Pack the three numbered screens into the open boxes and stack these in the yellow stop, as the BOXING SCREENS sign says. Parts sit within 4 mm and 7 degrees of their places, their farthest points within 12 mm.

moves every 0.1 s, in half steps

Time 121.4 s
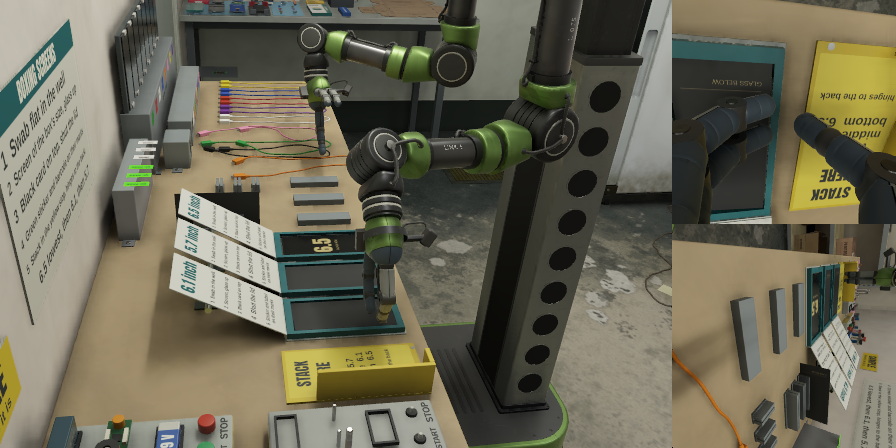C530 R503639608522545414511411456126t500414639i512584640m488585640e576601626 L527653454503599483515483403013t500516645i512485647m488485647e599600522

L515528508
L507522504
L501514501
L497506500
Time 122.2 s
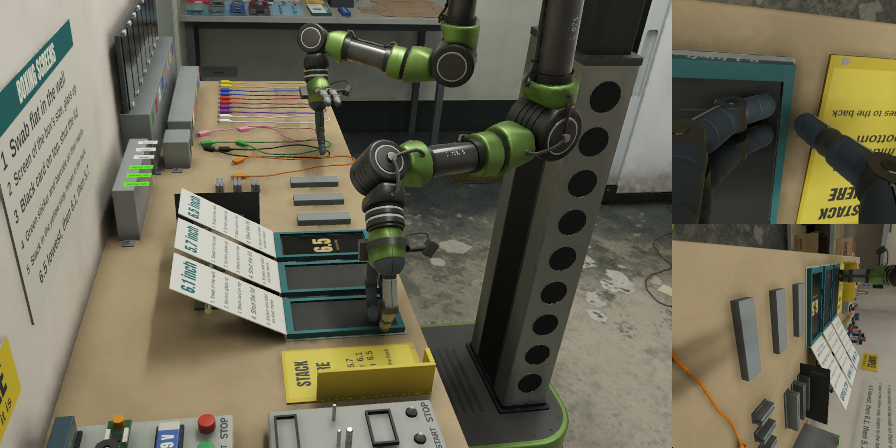C530 R503639608522545414511411456126t500414639i512584640m488585640e576601626 L528658455503599483515483403013t500516645i512486647m488486647e600600523

L497500500
L499496499
L499486499
L499476499
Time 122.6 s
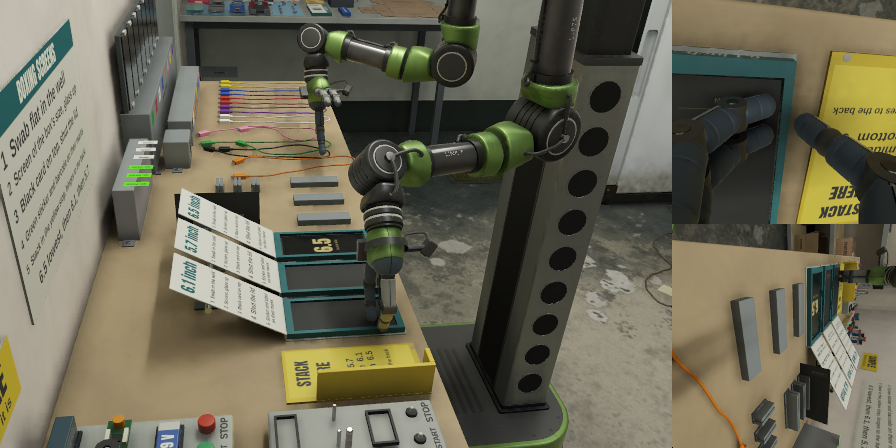C530 R503639608522545414511411456126t500414639i512584640m488585640e576601626 L527657455503599483515483403013t500516645i512486647m488486647e599600522

L500468500
L503468500
L503472500
L503480500
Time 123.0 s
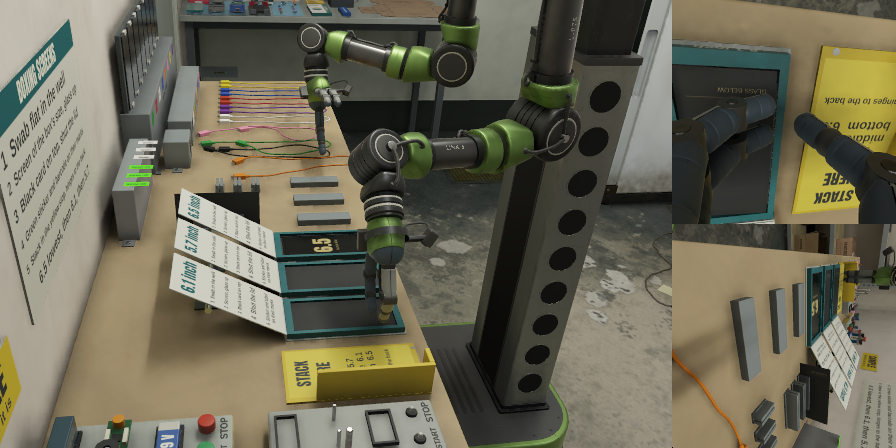C530 R503639608522545414511411456126t500414639i512584640m488585640e576601626 L527652455503599483515483403013t500516645i512486647m488486647e599600522

hold
hold
hold
hold
L500498500t500504500i500496500m500496500
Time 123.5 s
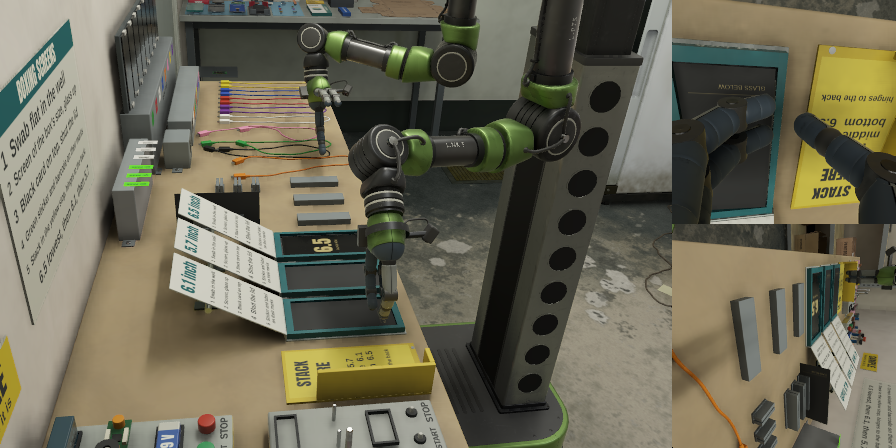C530 R503639608522545414511411456126t500414639i512584640m488585640e576601626 L527651455503599483515483403013t500516645i512486647m488486647e599600522

L497500503t500513500i500487500m500487500
L493500505501498501500t500520500i500480500m500480500
L490500505t500525500i500475500m500475500
L488500505504500501500t500526500i500473500m500473500
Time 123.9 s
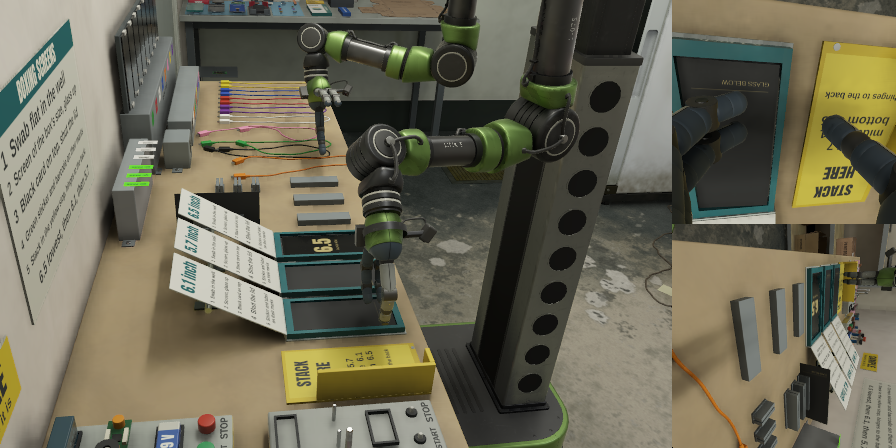C530 R503639608522545414511411456126t500414639i512584640m488585640e576601626 L526651455503599484516483403059t500539646i512463647m488463647e598600522

L485500505504500501500t500522500i500477499m500476499
L483502507506500500500i500485499m500485499
L485502508506500500500
L485502508506500500500
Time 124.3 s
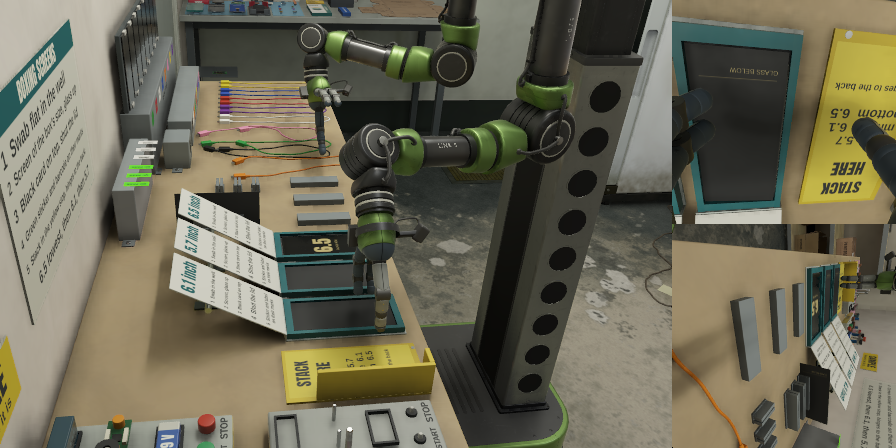C530 R503639608522545414511411456126t500414639i512584640m488585640e576601626 L524652456502599486516486402095t500556646i512445647m488445647e596601521

L486502506506500503500t500501500
L486500506506500503500
L486502506
L485500508504500501500
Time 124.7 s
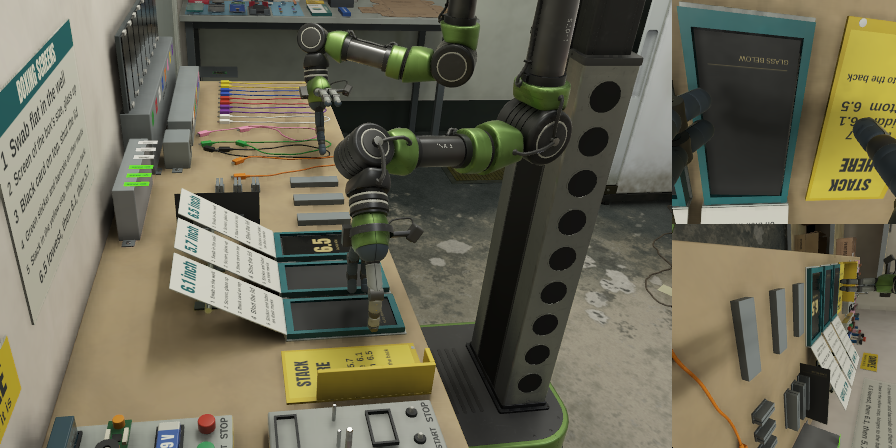C530 R503639608522545414511411456126t500414639i512584640m488585640e576601626 L521652458502599489516489402096t500557646i512444646m488444646e594601520

L485502508504500501500
L483500507504500501500
L483502507506500500500
L483502507506500500500
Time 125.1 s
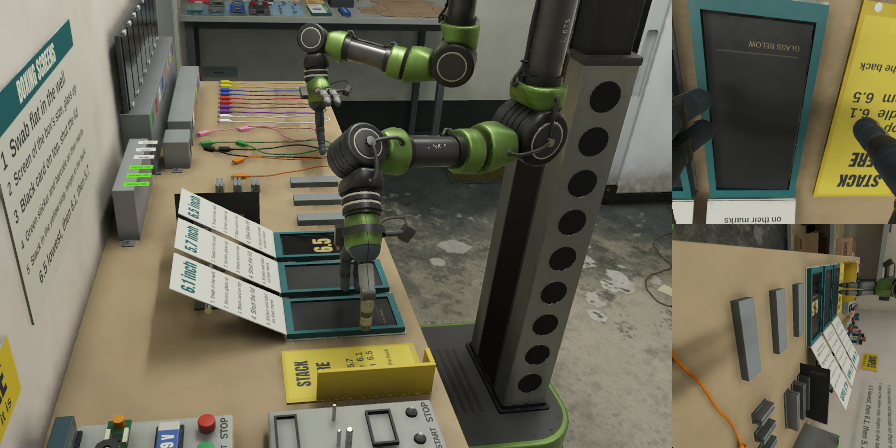C530 R503639608522545414511411456126t500414639i512584640m488585640e576601626 L518652459501600492516492402096t500557646i512444646m488444646e592601519

L486502506506500500500
L486500506506502503500
L486500506
L485500508506500503500
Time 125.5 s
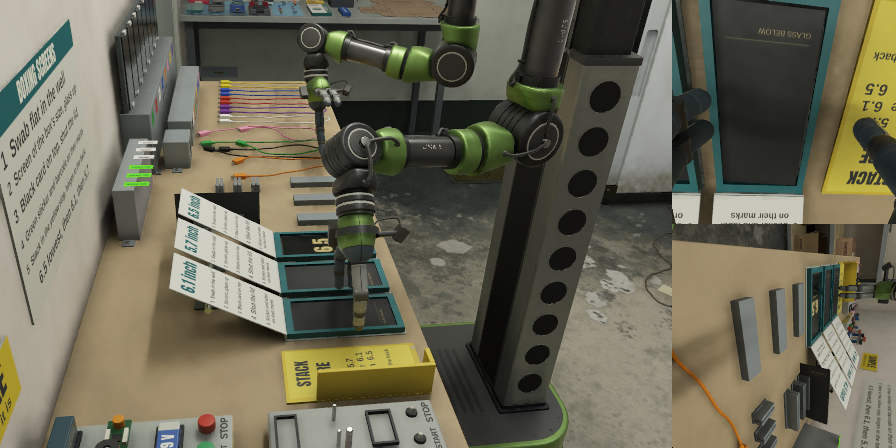C530 R503639608522545414511411456126t500414639i512584640m488585640e576601626 L516653460501600494515494401096t500557646i512444646m488444646e590601518

L485502508
L485502508506500500500
L486502506506500500500
L486500506
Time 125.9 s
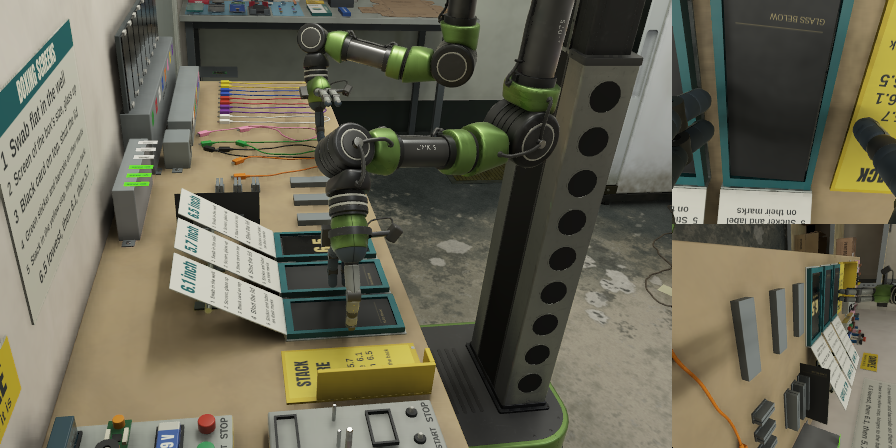C530 R503639608522545414511411456126t500414639i512584640m488585640e576601626 L513653461501600498515498401096t500557646i512444646m488444646e588601517

L486500506504500501500
L489502506
L492502503
L496500502501500501500
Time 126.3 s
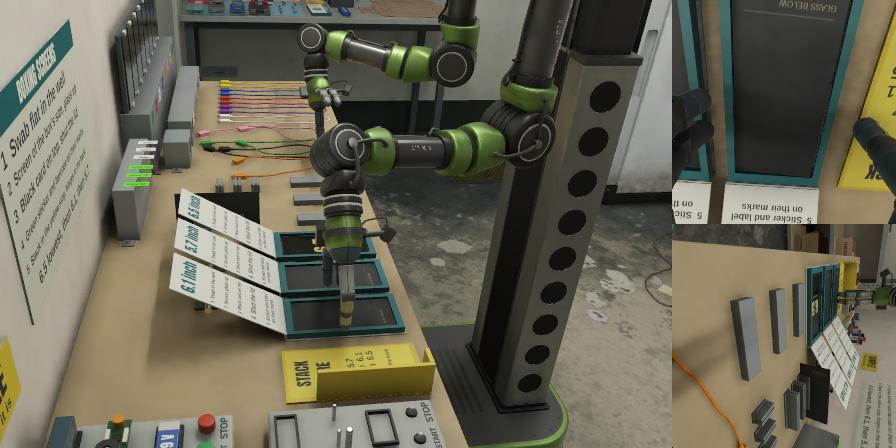C530 R503639608522545414511411456126t500414639i512584640m488585640e576601626 L511654462500600499515499401096t500557646i512444646m488444646e586601516

hold
hold
hold
L503508500
L503516500501502499500
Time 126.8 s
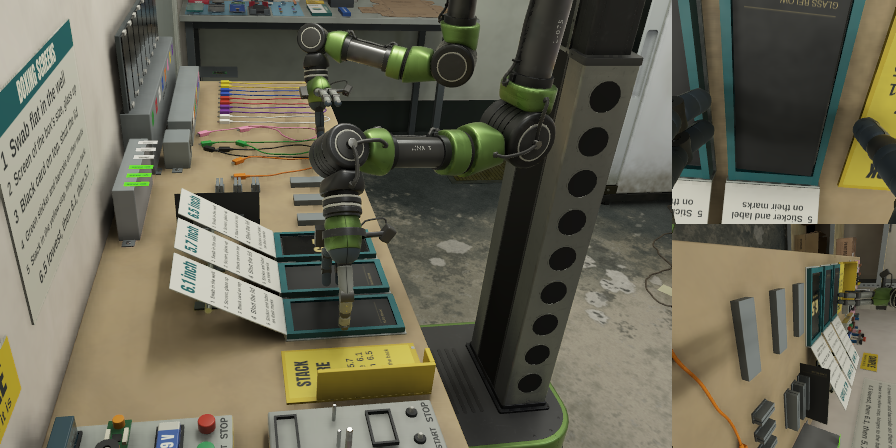C530 R503639608522545414511411456126t500414639i512584640m488585640e576601626 L510654462500600500515500401096t500557646i512444646m488444646e586601516

L503524500
L503526500
L501528501
L501524501
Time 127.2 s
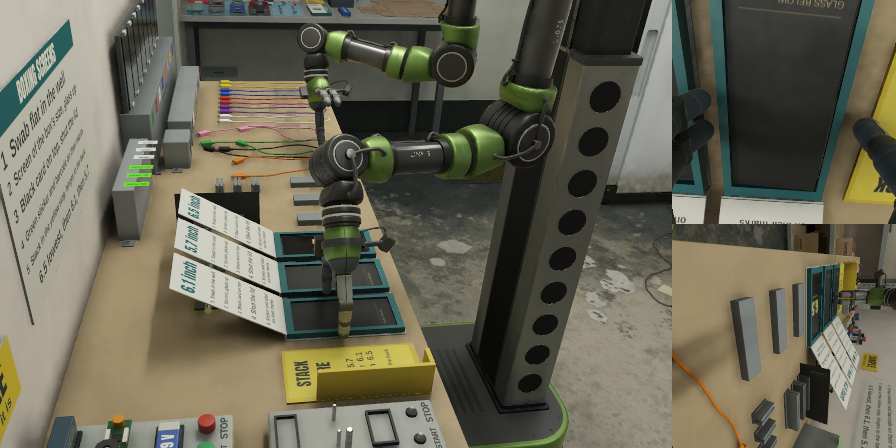C530 R503639608522545414511411456126t500414639i512584640m488585640e576601626 L510658462501600500515500401096t500557646i512444646m488444646e586601516

L501520501
L503514500
hold
hold
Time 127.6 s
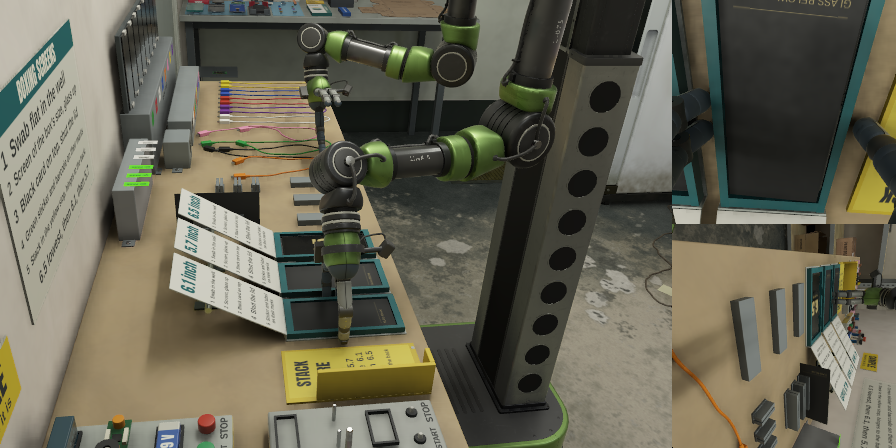C530 R503639608522545414511411456126t500414639i512584640m488585640e576601626 L511661462500600500515500401096t500557646i512444646m488444646e586601516

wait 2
Lt500492500i500509500m500509500
Lt500489500i500512500m500512500
L500498500t500489500i500501500m500501500
Lt500499500i500500501m500500501
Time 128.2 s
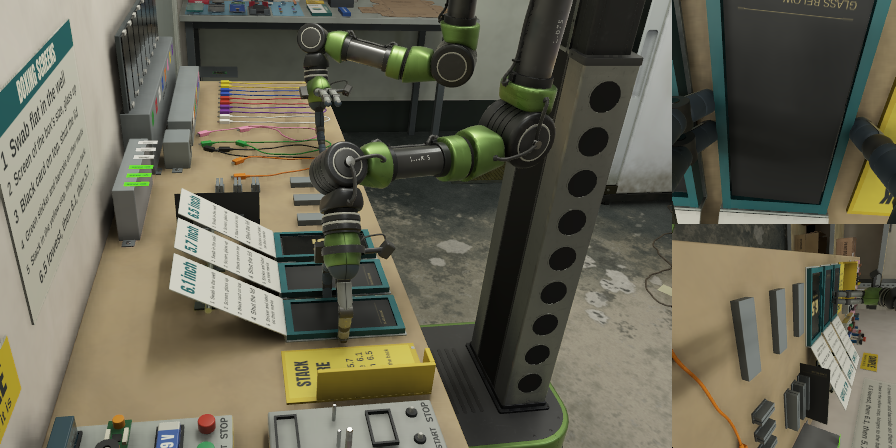C530 R503639608522545414511411456126t500414639i512584640m488585640e576601626 L511661462501600500515500401087t500552645i512448646m488448646e586601516

Lt500496501i500504501m500504501
Lt500494501i500509501m500510501
Lm500509500
Lt500492500i500508500
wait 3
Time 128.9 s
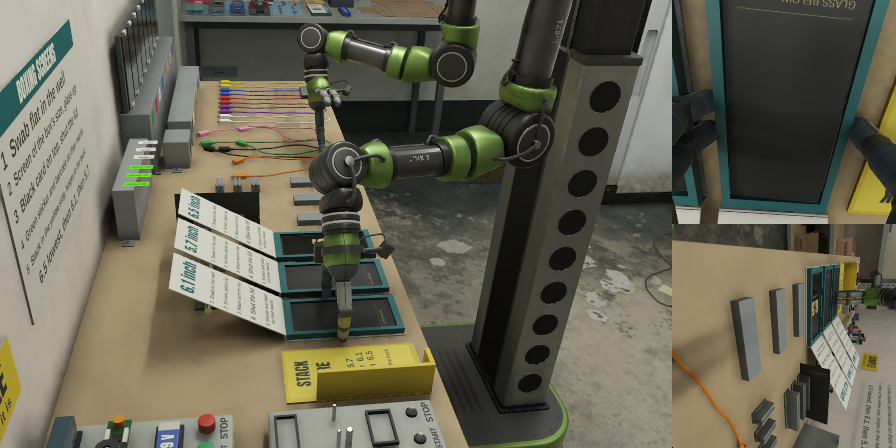C530 R503639608522545414511411456126t500414639i512584640m488585640e576601626 L510661462500600500515500401086t500552646i512449647m488449647e586601516

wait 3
L503494500
L503488500
L501478501
L501472501
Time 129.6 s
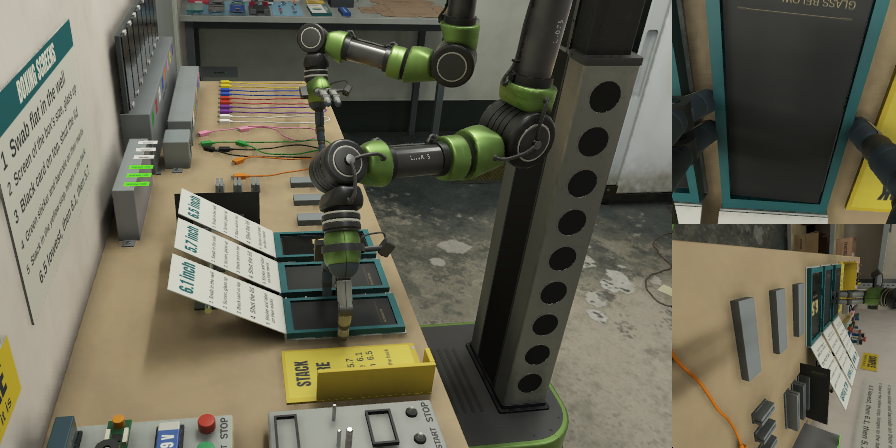C530 R503639608522545414511411456126t500414639i512584640m488585640e576601626 L511660462501600500515500401086t500552646i512449647m488449647e586601516

L501466501
L503462500499500501500
L501458499494500500500
L501456499489500501500
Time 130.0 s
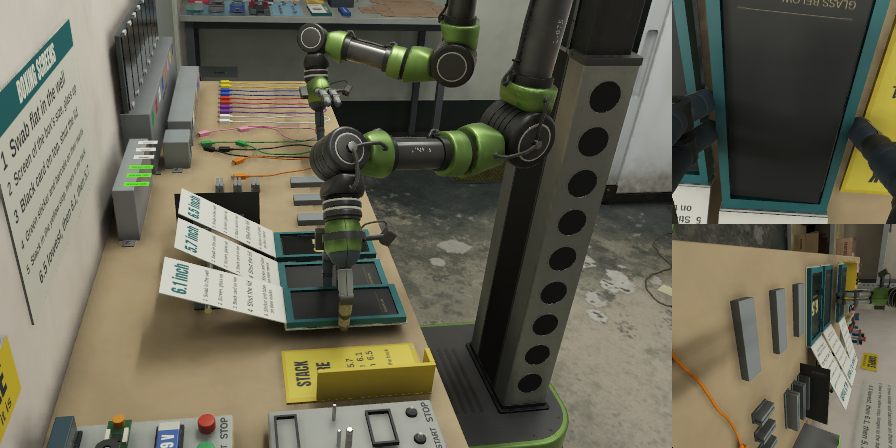C530 R503639608522545414511411456126t500414639i512584640m488585640e576601626 L510655462500600500515500401086t500552646i512449647m488449647e586601516

L503458497486500498500
L503458497483500498500
L503464497483500498500
L501472499486500498500
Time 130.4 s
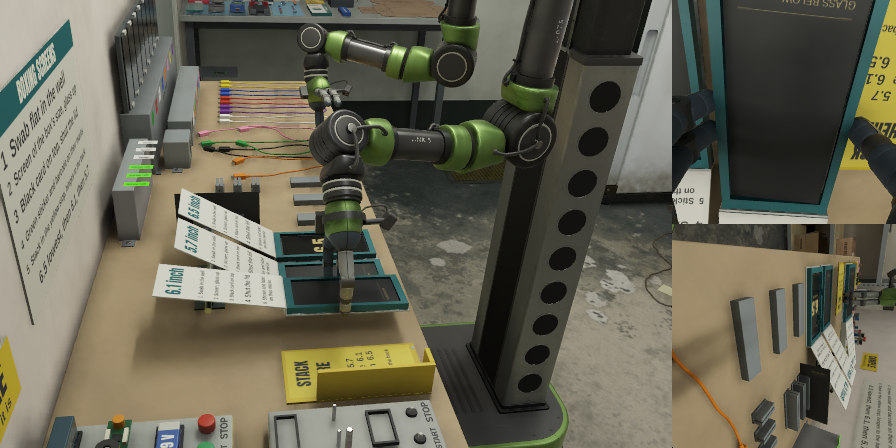C530 R503639608522545414511411456126t500414639i512584640m488585640e576601626 L511648461501600491514491401086t500552646i512449647m488449647e587601516

L501482499
L501488499496500499500
hold
hold
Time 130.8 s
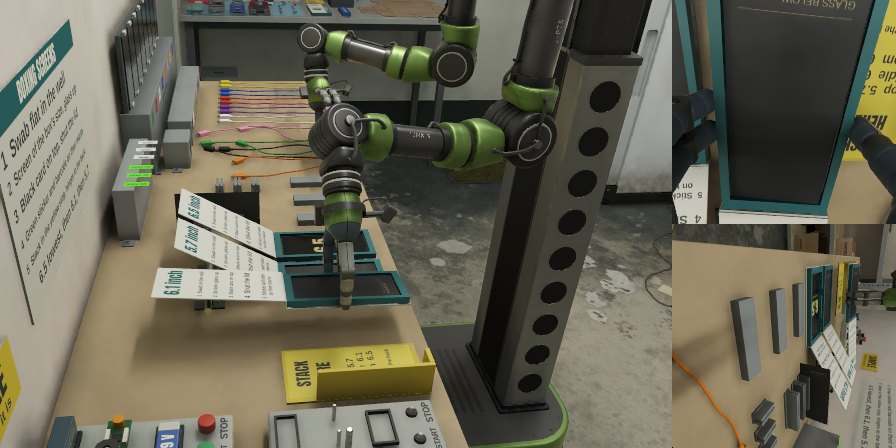C530 R503639608522545414511411456126t500414639i512584640m488585640e576601626 L511645460502599487514487402086t500552646i512449647m488449647e587601516

hold
L501498501496500499500
L501496501490500499500
L502492504483500498500
L502488507476500497500
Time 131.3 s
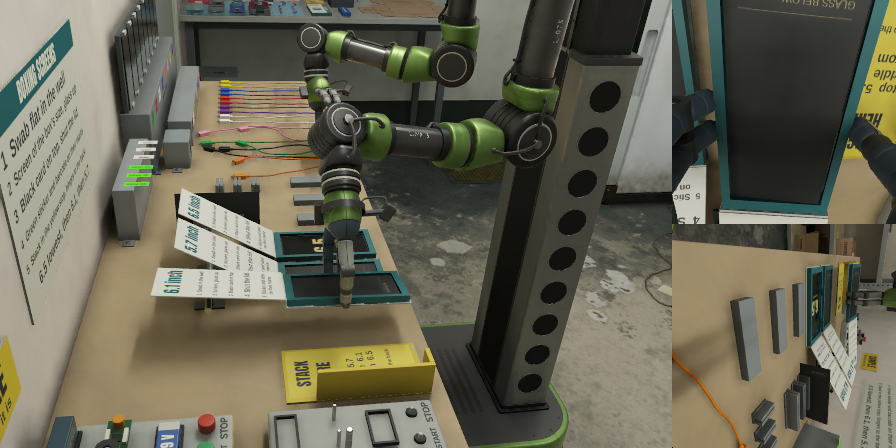C530 R503639608522545414511411456126t500414639i512584640m488585640e576601626 L511645460503599484514484402086t500552646i512449647m488449647e587601517

L500484508470500497500
L500484508469500496500
L500482508466500496500
L500484508466500496500
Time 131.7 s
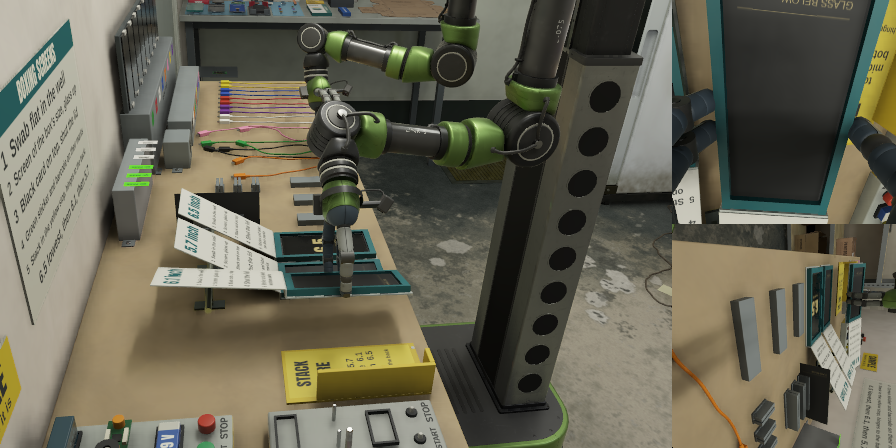C530 R503639608522545414511411456126t500414639i512584640m488585640e576601626 L511643461505595469514469406086t500552646i512449647m488449647e589601517

L500484508466500496500
L500484508466500496500
L500484508466500496500
L500484508464500495500
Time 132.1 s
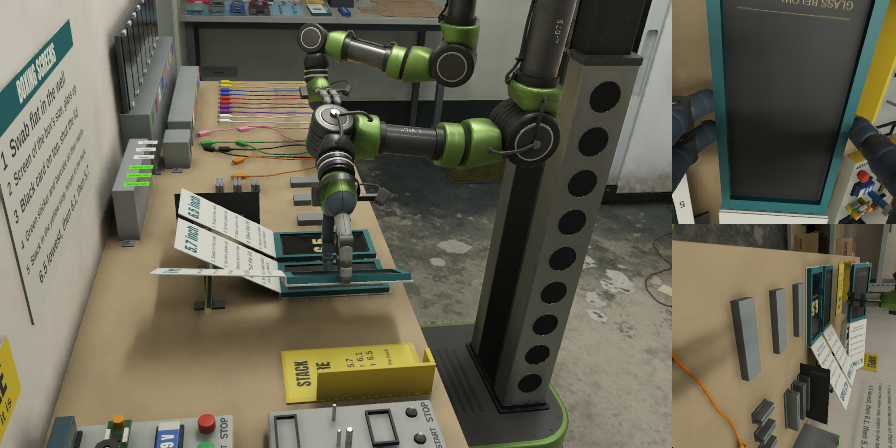C530 R503639608522545414511411456126t500414639i512584640m488585640e576601626 L510640462507586450513449415086t500552646i512449647m488449647e589601518

L500486508466500496500
L500486508469500496500
L500488506474500496500
L502490504481500497500
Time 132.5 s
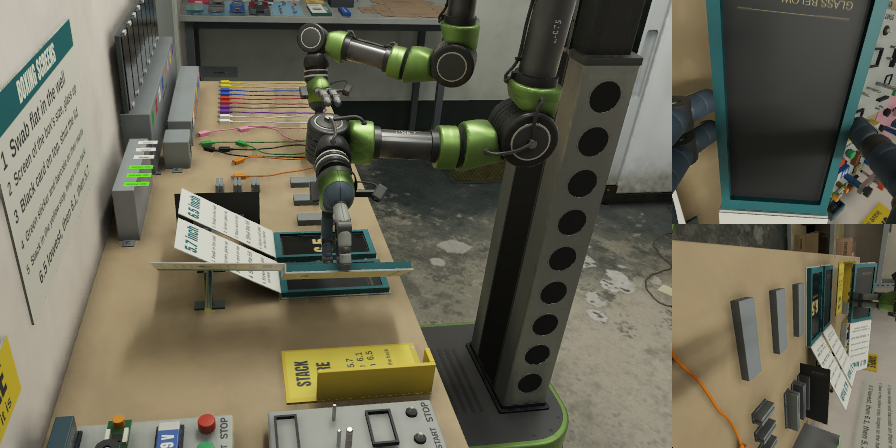C530 R503639608522545414511411456126t500414639i512584640m488585640e576601626 L510638463510575435511434425086t500552646i512449647m488449647e589601518

hold
L501496501494500500500
hold
hold
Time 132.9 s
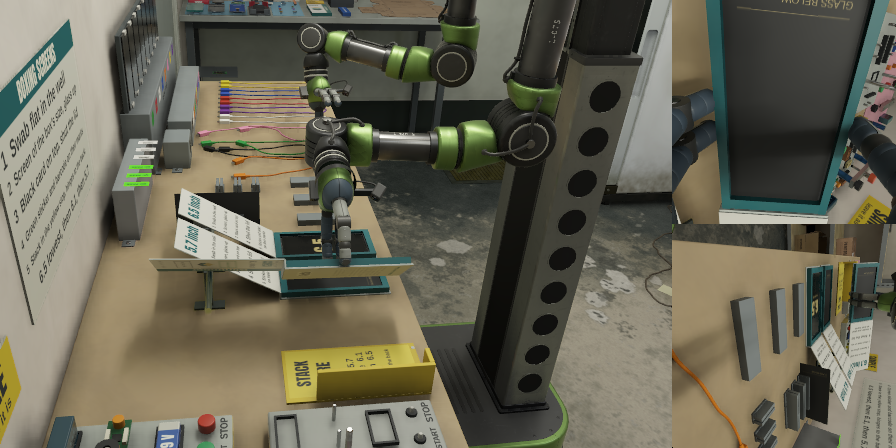C530 R503639608522545414511411456126t500414639i512584640m488585640e576601626 L510637463510572431510431429086t500552646i512449647m488449647e589601518

hold
L503502500504500501500
L503504497511500502500
L503508494524500503500
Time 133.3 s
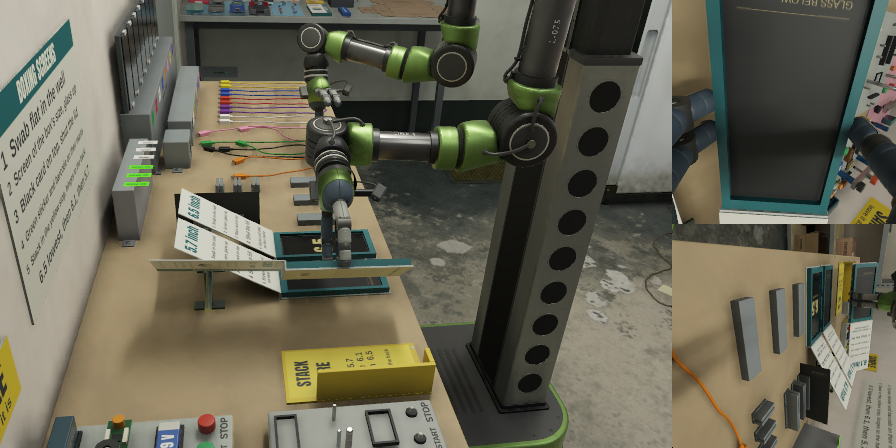C530 R503639608522545414511411456126t500414639i512584640m488585640e576601626 L510638463510574434511433427086t500552646i512449647m488449647e589601518

L504512493534500504500
L504514490541500505500
L504516490547500507500
L502518489550500507500
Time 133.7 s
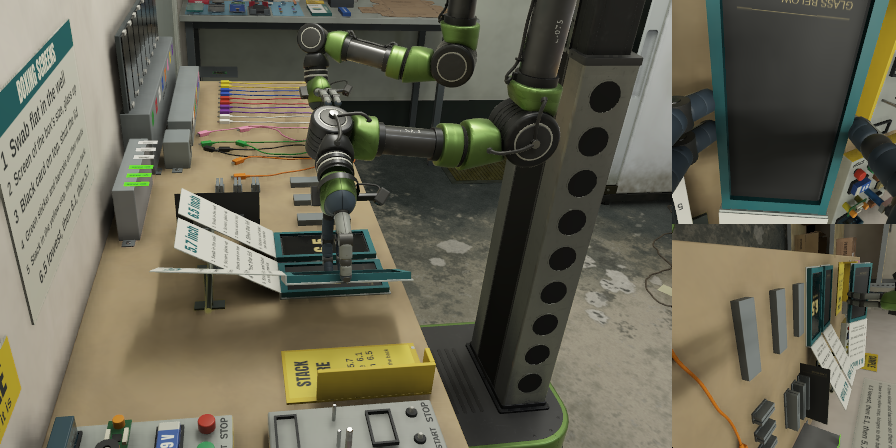C530 R503639608522545414511411456126t500414639i512584640m488585640e576601626 L510641462507588452513452413086t500552646i512449647m488449647e589601518

L504520490550500507500
L504522490550500507500
L504522490547500507500
L502528491543500506500
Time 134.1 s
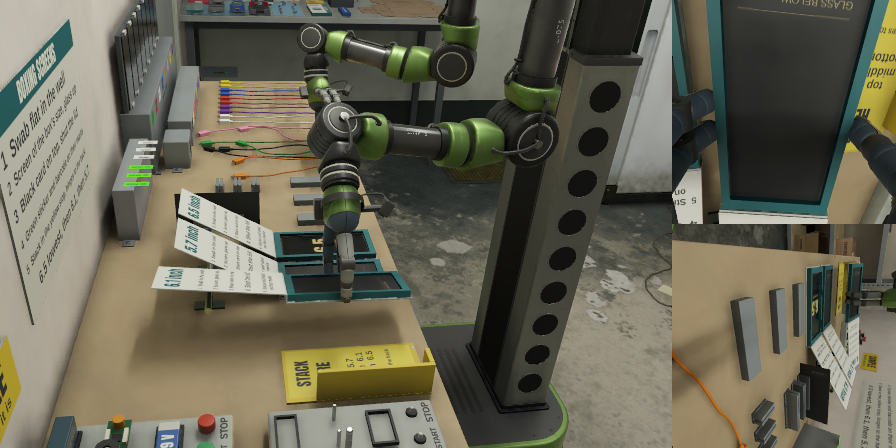C530 R503639608522545414511411456126t500414639i512584640m488585640e576601626 L511645461503597478515478404086t500552646i512449647m488449647e588601517

L501534493537500506500
L501542496531500504500
L501548499526500504500
L503548500519500503500
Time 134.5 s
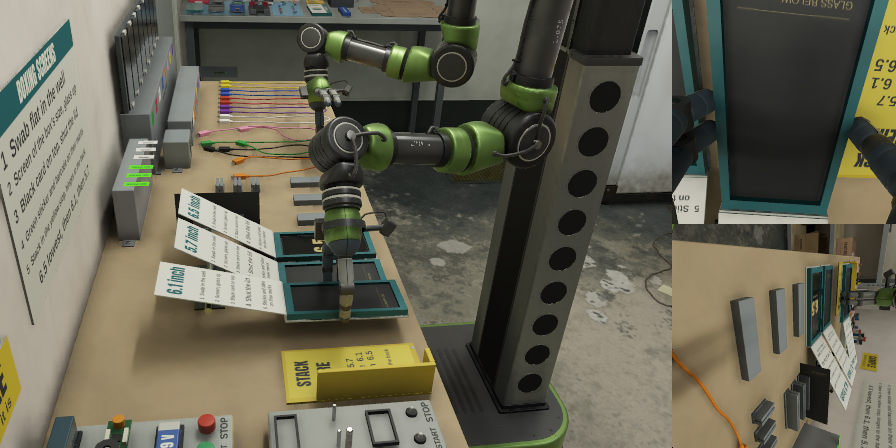C530 R503639608522545414511411456126t500414639i512584640m488585640e576601626 L511652460501600495515495401086t500552646i512449647m488449647e586601516

L503542500514500502500
L503534500
L503528500
L500524500
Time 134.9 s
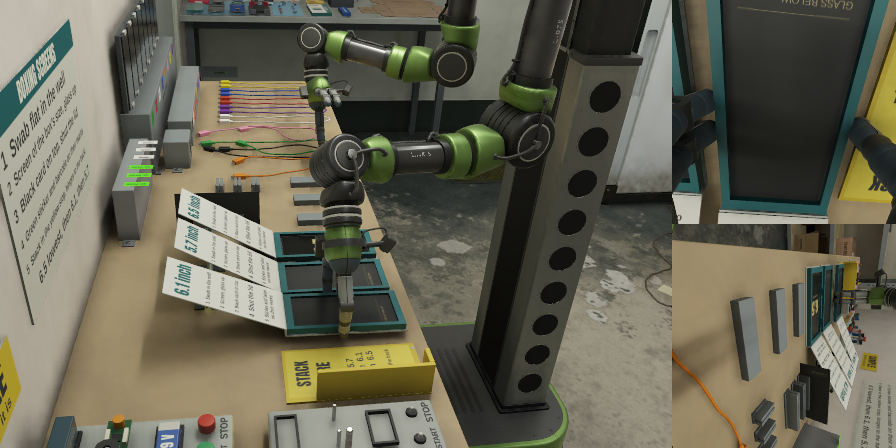C530 R503639608522545414511411456126t500414639i512584640m488585640e576601626 L511657461500600500515500401086t500552646i512449647m488449647e586601516

L501520501
L500514500
L501508501
L503504500
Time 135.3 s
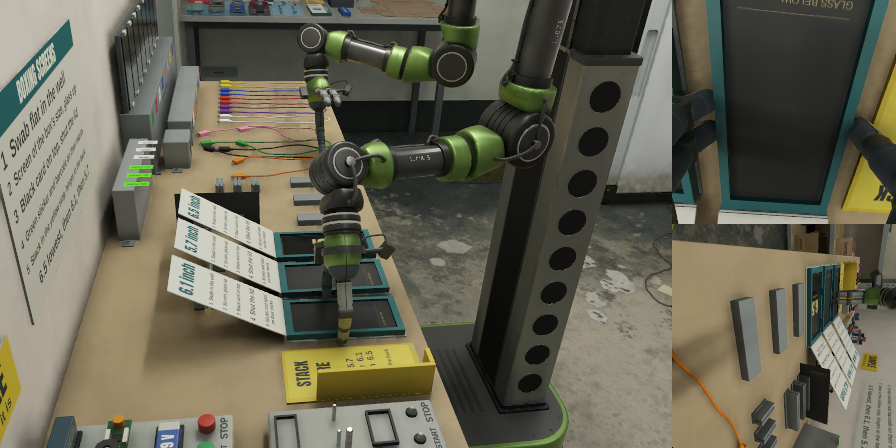C530 R503639608522545414511411456126t500414639i512584640m488585640e576601626 L511660461500600500515500401086t500552646i512449647m488449647e586601515

hold
L503500500
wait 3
Lt500496500i500503500m500504500
Lt500499500i500500501m500500501
Lt500501500i500499500m500498500
Lt500503500i500497500m500497500
Lt500504500i500496500m500496500
Lt500504500
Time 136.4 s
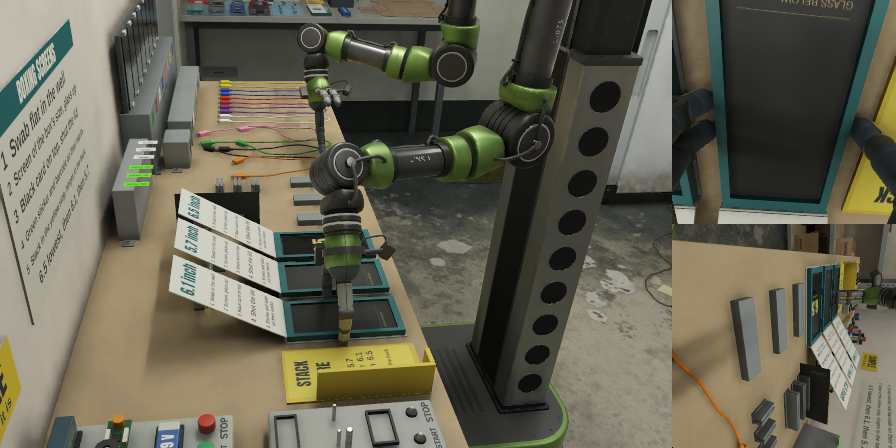C530 R503639608522545414511411456126t500414639i512584640m488585640e576601626 L511661460500600500515500401091t500555646i512446647m488446647e586601515

hold
Lt500502500
hold
hold
Li500499500m500499500
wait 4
L501496501
L501488501
L501480501
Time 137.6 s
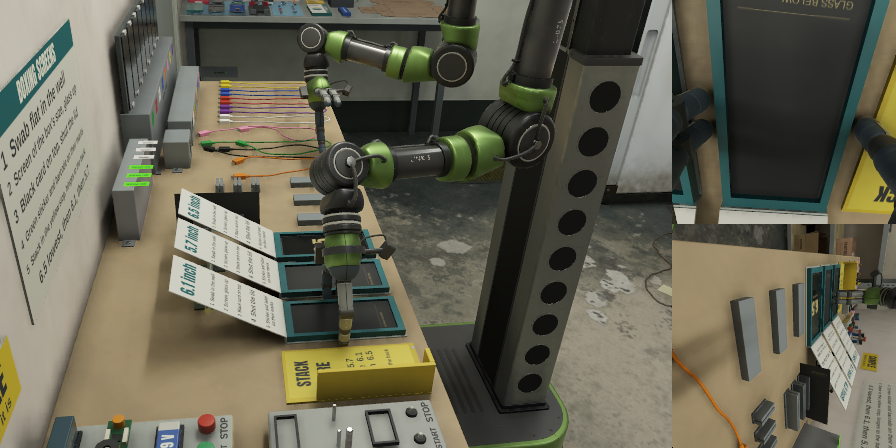C530 R503639608522545414511411456126t500414639i512584640m488585640e576601626 L511660461500600500515500401098t500558646i512443647m488443647e586601515

L501472501
L501466499
L501466499
L501472499
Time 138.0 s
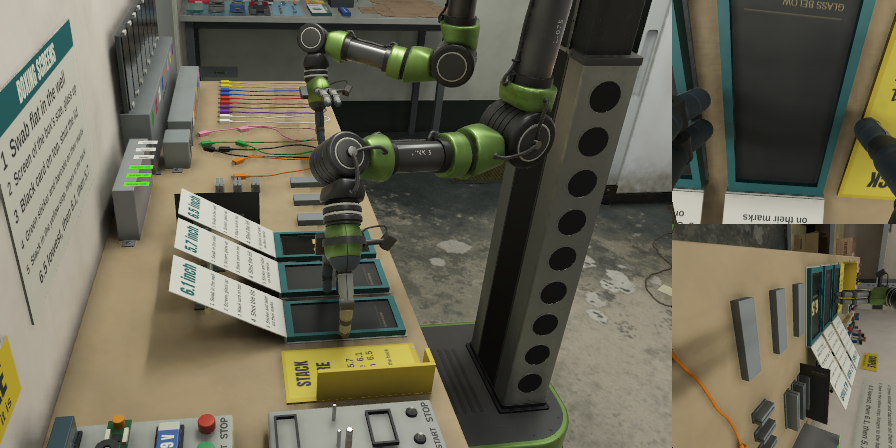C530 R503639608522545414511411456126t500414639i512584640m488585640e576601626 L511656461500600500515500401098t500558646i512443647m488443647e586601516

L500480500
hold
hold
hold
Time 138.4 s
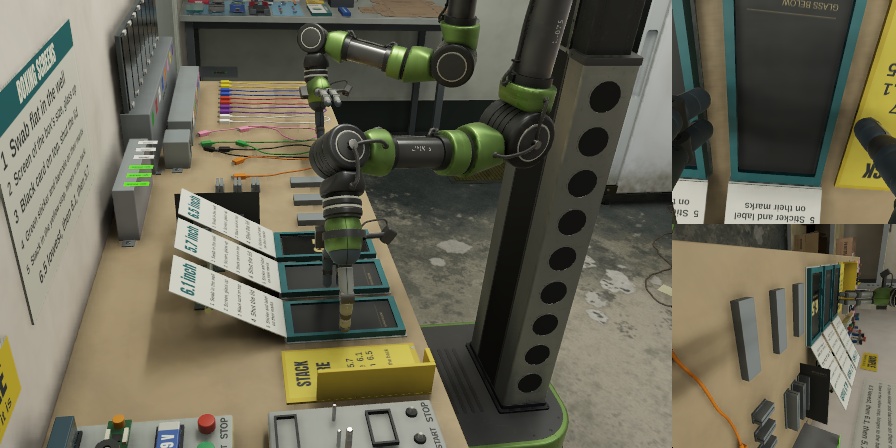C530 R503639608522545414511411456126t500414639i512584640m488585640e576601626 L511653460500600500515500401098t500558646i512443647m488443647e586601515

hold
L499494507501500501500t500492500i500506500m500507500
L494488516504500501500t500489500i500510500m500510500
L485476532507500501500t500489500i500510500m500510500
L477466547509500502500t500489500i500510500m500511500
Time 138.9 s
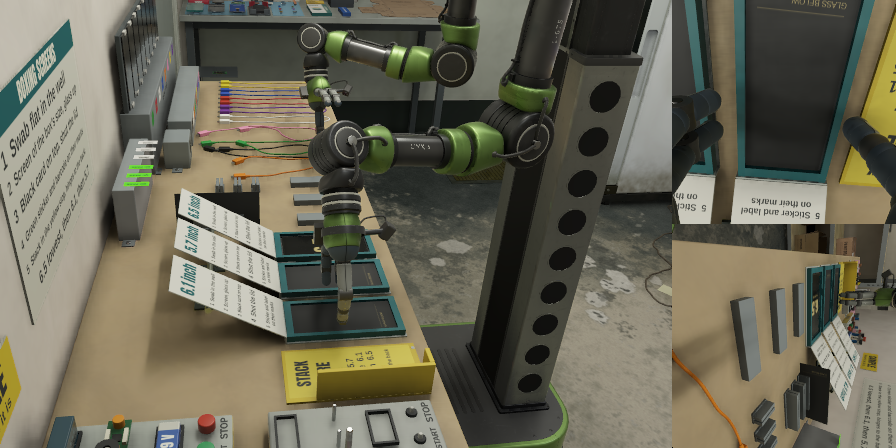C530 R503639608522545414511411456126t500414639i512584640m488585640e576601626 L509652462500600502515502401080t500548646i512451647m488452647e585601515

L472458558510500504500t500489500i500510500m500511500
L467456567512500505500t500489500i500511500m500511500
L463458574512500508500t500488500i500511500m500512500
L461462580512500511500t500488499i500512499m500512499
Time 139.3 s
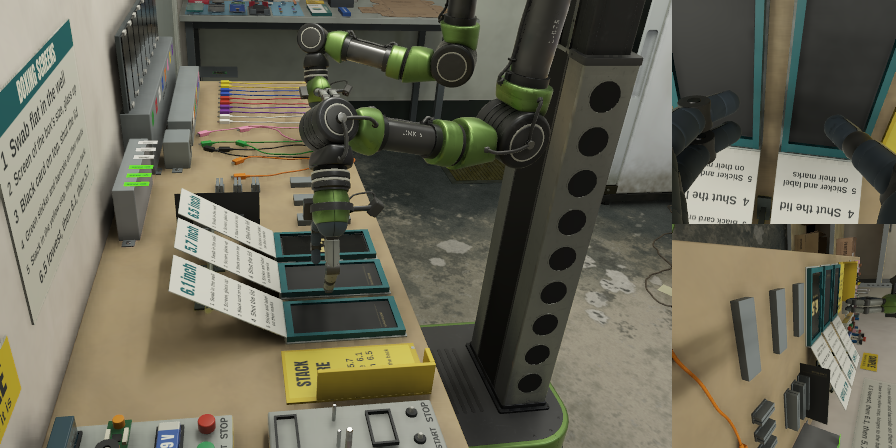C530 R503639608522545414511411456126t500414639i512584640m488585640e576601626 L504645472497600507515507401053t500535646i512464647m488465647e583601515

L458468583511498515500t500487499i500513499m500513499
L455472589510498519500t500488500i500513500m500513500
L454476590510496522500t500489500i500512500m500512500
L454476593508496524500t500496500i500510500m500505500
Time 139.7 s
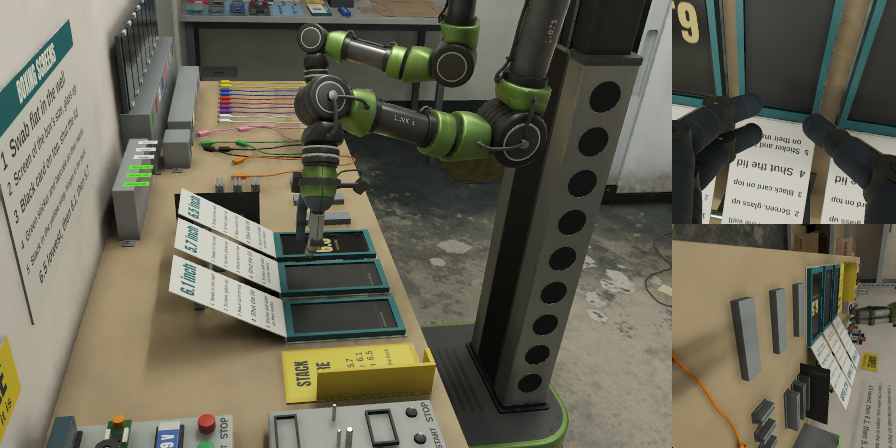C530 R503639608522545414511411456126t500414639i512584640m488585640e576601626 L496641486488599512515513402023t500520645i512479647m488480647e583601516

L454476593511496523500t500496500i500506500m500506500
L453476595508496524500i500501499m500502499
L453478595508496524500t500494499i500502499m500505499
L451478593508496524500t500499500m500501500
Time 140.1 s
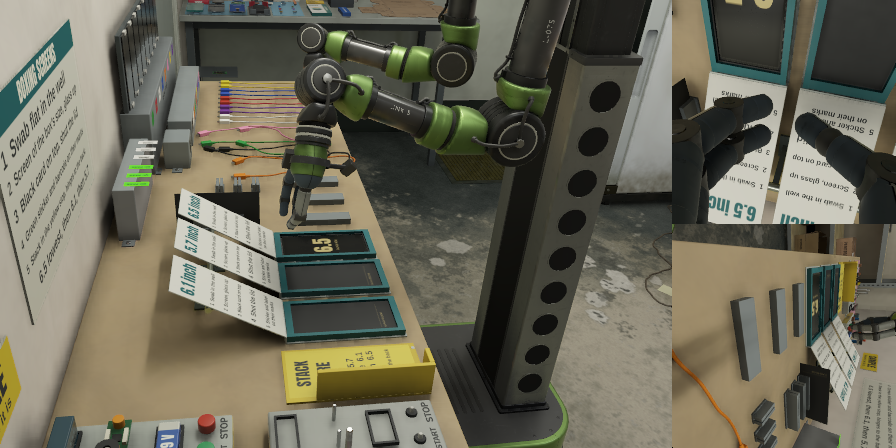C530 R503639608522545414511411456126t500414639i512584640m488585640e576601626 L488637501475596515515519403014t500515645i512484646m488485646e583601517

L450482589505498521500t500497498i500504499m500503499
L444484584502498518500t500501501i500501501m500500501
L439490577496498513500i500500501
L433494572491498508500t500502501
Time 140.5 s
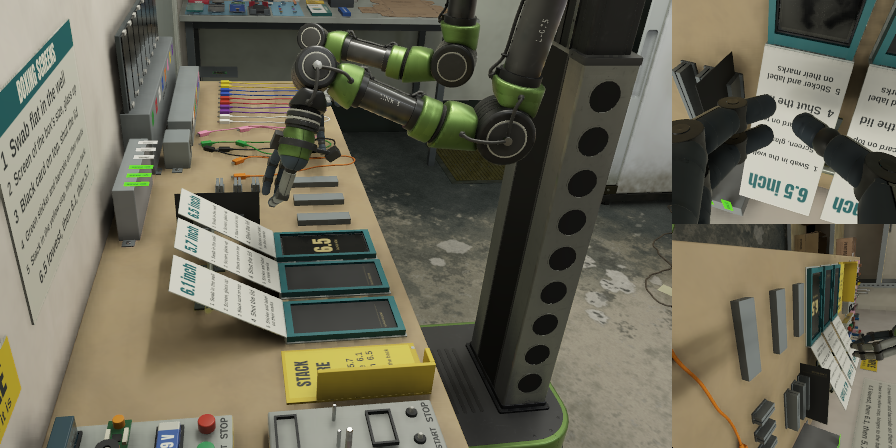C530 R503639608522545414511411456126t500414639i512584640m488585640e576601626 L480635513466593516515522404011t500514645i512486646m488486646e579600518

L427500564486500504500
L423502560482500500500
L422506557477500498500
L421506555477500498500
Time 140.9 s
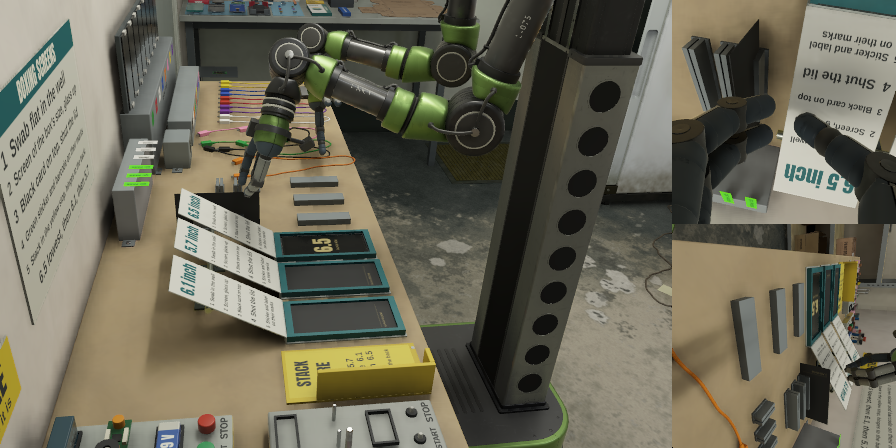C530 R503639608522545414511411456126t500414639i512584640m488585640e576601626 L466635524465593507515513402013t500516645i512486647m488485647e567598522

L422506554477500498500
L428504551480500498500
L443504540483500498500
L461502529487500499500
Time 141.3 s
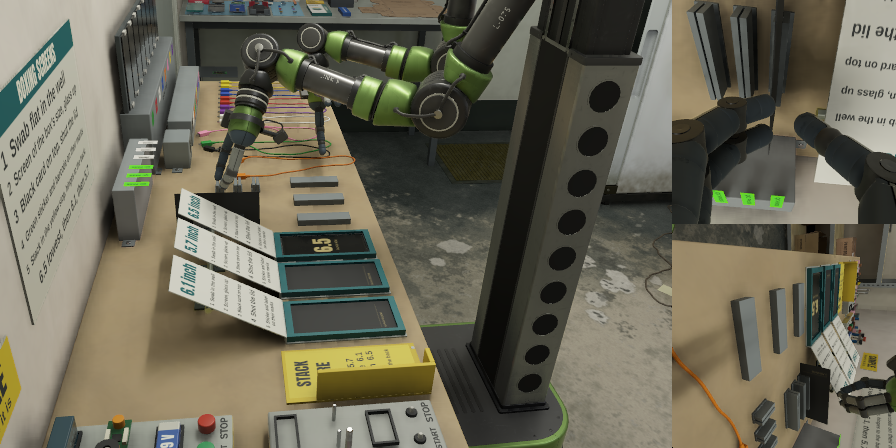C530 R503639608522545414511411456126t500414639i512584640m488585640e576601626 L455636531466594497515502401013t500516645i512486647m488485647e553593528

L478500515
hold
hold
hold
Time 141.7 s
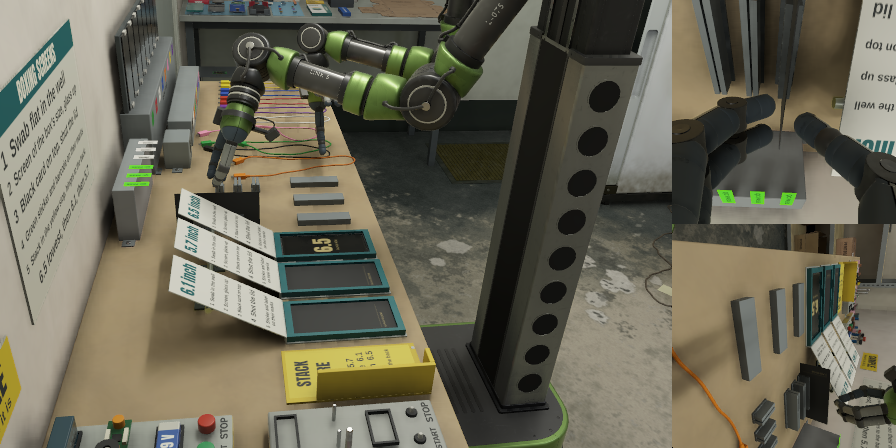C530 R503639608522545414511411456126t500414639i512584640m488585640e576601626 L451637534466594493515498401013t500516645i512486647m488485647e550591530

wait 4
L503498497
hold
hold
L500512497
